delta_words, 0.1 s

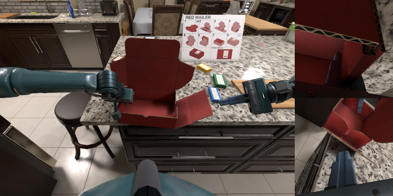R 273 320 319, -88 45 14, -24 -69 68, 0. L -104 400 403, 6 86 50, -99 -1 13, 9. Base. Head 0 43. Camera 1347, 0 68 73, 100 0 0

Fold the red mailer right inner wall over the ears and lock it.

R left 14 down 34 away 8 tipaway 6 ccw 3 tipright 1 L right 0 tipaway 0 close 9 B500500500
